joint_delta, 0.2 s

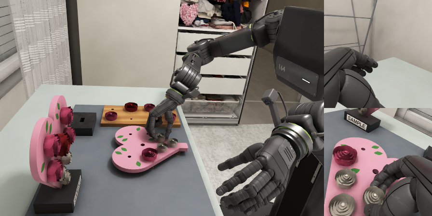R joints 57 34 -79 107 32 -58 81, 515 -6 56, -4 38 -93, 100 10 0, 23, tips 12 22 104, 20 57 105, 5 57 104, -9 35 47, -18 35 43. L joints -4 30 11 139 -3 -74 86, 484 360 211, 77 -15 -61, -38 -88 -27, 81, tips 13 10 103, 18 -89 104, 3 -90 105, -11 -90 102, -24 -88 86. Torso joints 667. Base. Camera 653 646 480, -18 -88 -44, -98 16 8

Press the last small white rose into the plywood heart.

R492498498492492508500485t503526490i498486495m499488495r500500500l500500500 L501500499499500500500500 B500500500
